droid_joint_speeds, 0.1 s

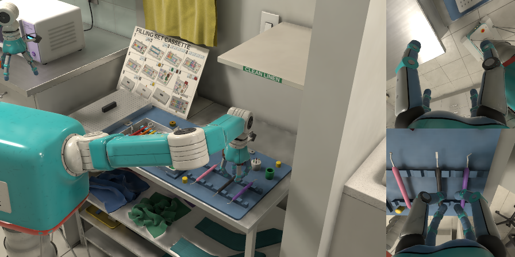R joints 79 121 -88 100 -71 75 -33, 314 -627 822, 0 1 -100, -89 -45 -1, 23, tips 0 -19 123, 19 0 123, 0 18 123, -18 0 123. L joints 100 69 -50 106 -65 114 -22, 410 249 1010, 0 0 -100, 0 -100 0, 126, tips 0 73 123, 73 0 123, 0 -73 123, -73 0 123. Torso joints 267. Base. Camera -861 -922 1789, 78 29 -55, 35 -94 0

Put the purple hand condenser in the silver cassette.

[-0.11, 0.01, -0.13, -0.21, 0.08, -0.15, -0.30, 0.81, 0.000, 0.000, 0.000, 0.000, 0.000, 0.000, 0.000, 0.000, 0.000, 0.000, 0.000, 0.000, 0.00, 0.00, 0.00, 0.00, 0.00, 0.00, 0.00, 0.00, 0.000, 0.000, 0.000, 0.000, 0.000, 0.000, 0.000, 0.000, 0.000, 0.000, 0.000, 0.000, 0.000, 0.000, 0.000, 0.00]
